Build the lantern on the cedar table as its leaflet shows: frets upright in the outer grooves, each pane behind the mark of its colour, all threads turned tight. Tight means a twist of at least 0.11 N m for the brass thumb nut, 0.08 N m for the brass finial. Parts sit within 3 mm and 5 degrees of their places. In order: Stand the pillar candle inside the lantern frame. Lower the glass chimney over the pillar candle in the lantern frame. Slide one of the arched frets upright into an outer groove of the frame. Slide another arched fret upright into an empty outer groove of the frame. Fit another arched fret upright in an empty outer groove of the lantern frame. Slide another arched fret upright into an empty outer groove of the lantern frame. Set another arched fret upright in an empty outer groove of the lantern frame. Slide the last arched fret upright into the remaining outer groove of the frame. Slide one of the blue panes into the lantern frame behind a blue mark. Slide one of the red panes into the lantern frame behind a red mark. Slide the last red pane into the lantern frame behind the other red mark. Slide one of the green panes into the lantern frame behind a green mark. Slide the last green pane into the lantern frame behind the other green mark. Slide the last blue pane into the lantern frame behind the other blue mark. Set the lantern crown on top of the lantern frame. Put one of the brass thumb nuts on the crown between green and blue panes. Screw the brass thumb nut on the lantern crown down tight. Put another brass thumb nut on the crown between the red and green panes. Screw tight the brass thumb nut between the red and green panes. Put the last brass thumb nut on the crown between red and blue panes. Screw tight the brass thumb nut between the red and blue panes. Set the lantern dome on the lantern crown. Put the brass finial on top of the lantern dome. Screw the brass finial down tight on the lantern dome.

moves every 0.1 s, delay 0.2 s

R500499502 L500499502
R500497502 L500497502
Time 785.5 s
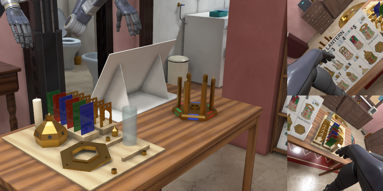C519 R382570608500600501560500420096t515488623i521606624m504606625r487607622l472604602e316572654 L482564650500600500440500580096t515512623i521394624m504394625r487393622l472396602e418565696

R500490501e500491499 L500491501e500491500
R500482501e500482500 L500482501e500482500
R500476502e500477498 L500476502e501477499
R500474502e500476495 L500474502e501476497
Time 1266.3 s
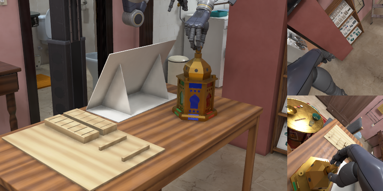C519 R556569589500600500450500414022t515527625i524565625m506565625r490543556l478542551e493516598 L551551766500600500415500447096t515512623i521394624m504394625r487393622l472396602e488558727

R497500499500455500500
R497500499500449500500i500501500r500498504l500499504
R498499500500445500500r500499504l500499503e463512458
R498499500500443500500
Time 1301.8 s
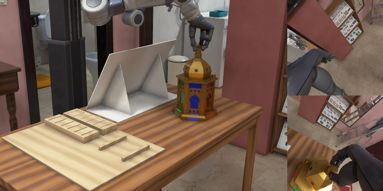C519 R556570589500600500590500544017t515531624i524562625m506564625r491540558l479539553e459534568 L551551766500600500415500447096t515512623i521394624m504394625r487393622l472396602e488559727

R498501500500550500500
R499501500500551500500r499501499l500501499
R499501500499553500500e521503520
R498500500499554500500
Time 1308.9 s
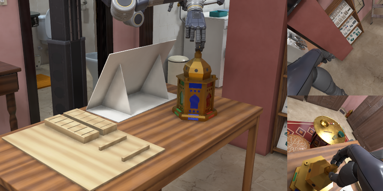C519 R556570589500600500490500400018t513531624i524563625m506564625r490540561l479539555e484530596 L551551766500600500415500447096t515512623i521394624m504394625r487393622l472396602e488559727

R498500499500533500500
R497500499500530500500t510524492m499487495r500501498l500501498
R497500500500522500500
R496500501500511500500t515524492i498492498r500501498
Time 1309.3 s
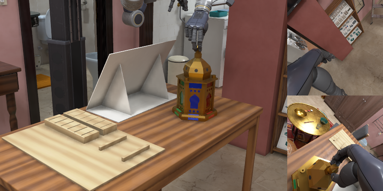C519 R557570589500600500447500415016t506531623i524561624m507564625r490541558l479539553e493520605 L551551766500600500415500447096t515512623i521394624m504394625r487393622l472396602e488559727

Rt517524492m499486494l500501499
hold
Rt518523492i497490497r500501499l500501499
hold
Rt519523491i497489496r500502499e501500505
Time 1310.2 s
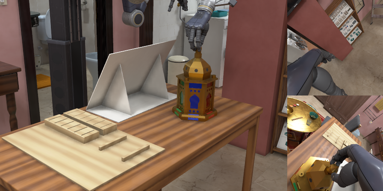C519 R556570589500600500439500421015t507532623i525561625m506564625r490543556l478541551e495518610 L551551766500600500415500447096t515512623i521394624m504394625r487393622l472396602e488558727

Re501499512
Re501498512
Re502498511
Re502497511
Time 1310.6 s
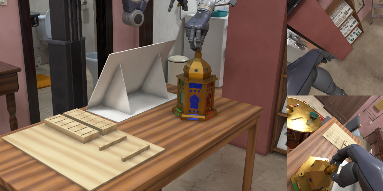C519 R556570589500600500439500420015t507532623i525562625m506564625r490543556l478541551e495518615 L551551766500600500415500447096t515512623i521394624m504394625r487393622l472396602e488558727

Re502496511
Rt520524491i496488495e502495510
Re503494510
Re503493509
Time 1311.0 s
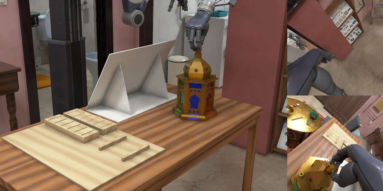C519 R556570589500600500440499420015t508532623i525562625m506564625r490543556l478541551e495518620 L551551766500600500415500447096t515512623i521394624m504394625r487393622l472396602e488559727

Re503492509
Re504490509
Ri497484495m500490496
Re503490506
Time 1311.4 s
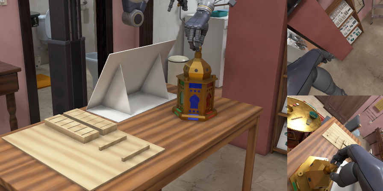C519 R556570590499600500439500420015t511532623i524564625m505561624r490543556l478541551e496516625 L551551766500600500415500447096t515512623i521394624m504394625r487393622l472396602e488559727

Re504488507
Re504489505
Re504490504
Re504489503
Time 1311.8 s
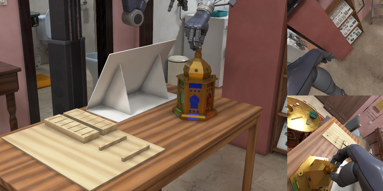C519 R556570590499600500439500420015t511532623i524564625m506562624r490543556l478541551e496512629 L551551766500600500415500447096t515512623i521394624m504394625r487393622l472396602e488558727

Re504488502
Re504488501
Re505488500
Rt512516495i498489496m500493497
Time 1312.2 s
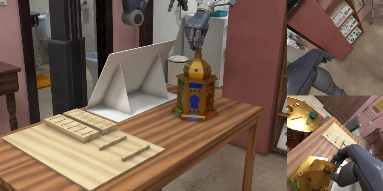C519 R556570590499600500439499420015t511532623i524564625m506562624r490543556l478541551e498508631 L551551766500600500415500447096t515512623i521394624m504394625r487393622l472396602e488558727

Rt503504499i499497499m500498499
Rt500499500i500501500m500501500
R499499497t500497500i500502500m500502500
Rt501496500i500503500m500503500
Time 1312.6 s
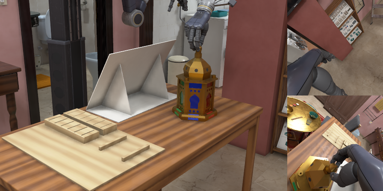C519 R556570590499600500439499421017t509532623i524566625m506563625r490543556l478541551e498506632 L551551766500600500415500447096t515512623i521394624m504394625r487393622l472396602e488559727

Rt502494500i500505500m500505500r500499501l500500501
Rt503490501i499510500m500511500r500498504l500500503
Rt504491501i500506500m501511500l500499503
Rm501506501r500498506l501498506
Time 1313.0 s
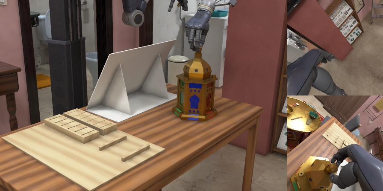C519 R557570589500600500439500421030t511525624i524572625m505569625r490542557l478541552e498506631 L551551766500600500415500447096t515512623i521394624m504394625r487393622l472396602e488559727

Rt502498500m501500500r500500504l500499503
Rm500498500r500500504l500500503
Rr500500502l500500502
Rr500500502l501499503
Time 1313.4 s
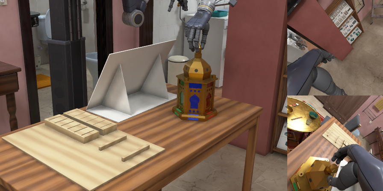C519 R556570589500600500439500421040t514520624i524575625m506575625r490541563l478540557e498506631 L551551766500600500415500447096t515512623i521394624m504394625r487393622l472396602e488559727

Rr500500502
R498496500
R498486500r500499501e501491504
R496476502e500487513
R490471510
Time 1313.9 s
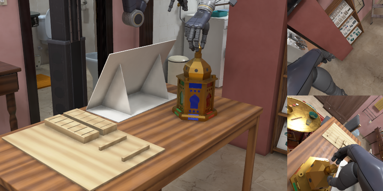C519 R556568589500600500439499421040t514520624i524575625m506574625r490541566l479539560e498504633 L551551766500600500415500447096t515512623i521394624m504394625r487393622l472396602e488559727

R481472521
R471480535
R464491545e471503554
R462496547e467503550
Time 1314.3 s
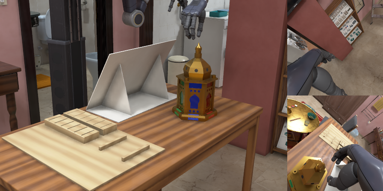C519 R550557598500600500439500421040t514520624i524575625m506574625r490540566l479539560e493502650 L551551766500600500415500447096t515512623i521394624m504394625r487393622l472396602e488559727

R464497543e469504540
R472498533e475503528
R482498521
R491499509
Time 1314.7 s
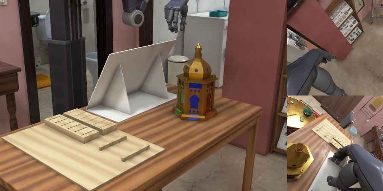C519 R535555617500600499439500421040t514520624i524575625m506574625r490540566l479539560e479503668 L551551766500600500415500447096t515512623i521394624m504394625r487393622l472396602e488559727

hold
hold
hold
hold
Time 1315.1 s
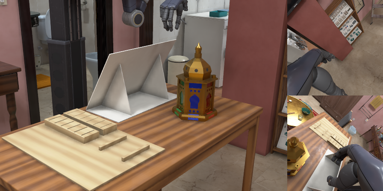C519 R533555619500600500439499421040t514520624i524575625m506574625r490540566l479539560e477503670 L551551766500600500415500447096t515512623i521394624m504394625r487393622l472396602e488559727

hold
hold
hold
hold
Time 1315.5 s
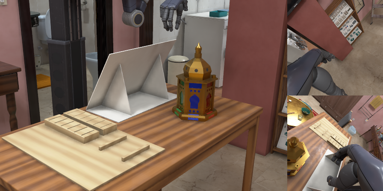C519 R533555619500600499439499421040t514520624i524575625m506574625r490540566l479539560e477503670 L551551766500600500415500447096t515512623i521394624m504394625r487393622l472396602e488559727

hold
hold
hold
hold
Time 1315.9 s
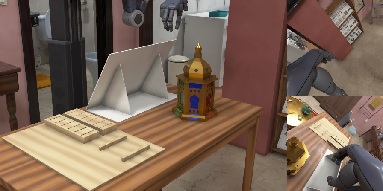C519 R533555619500600500439499421040t514520624i524575625m506574625r490540566l479539560e477503670 L551551766500600500415500447096t515512623i521394624m504394625r487393622l472396602e488559727

hold
hold
hold
hold
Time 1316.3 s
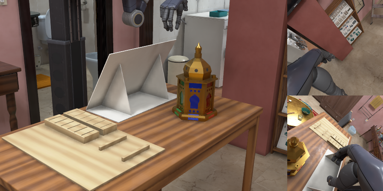C519 R533555619500600500439499421040t514520624i524575625m506574625r490540566l479539560e477503670 L551551766500600500415500447096t515512623i521394624m504394625r487393622l472396602e488559727

done
